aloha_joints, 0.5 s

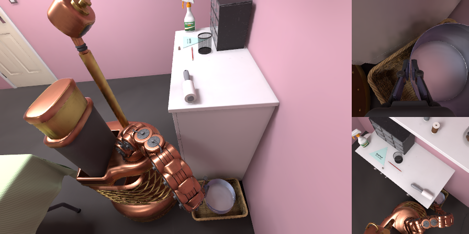R joints 30 28 11 26 -92 -12 157, 462 -94 171, 37 51 -78, 86 -51 7, 6. Torso joints 207. Camera 409 -482 1323, -12 67 -73, 99 3 -13
[0.519, 0.493, 0.186, 0.460, -1.600, -0.206, 2.734, 0.06, 0.207]

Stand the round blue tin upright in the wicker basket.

[0.489, 0.576, 0.155, 0.394, -1.538, -0.238, 2.758, 0.01, 0.207]
